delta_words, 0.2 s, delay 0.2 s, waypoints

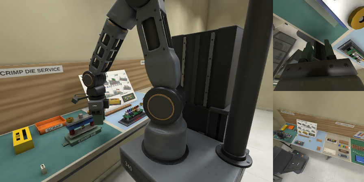R -175 264 506, 0 100 1, -9 -1 100, 35. Base. Camera 366, -1 26 97, 100 3 0

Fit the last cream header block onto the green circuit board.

R left 65 down 1 near 76 ccw 16 B501500500
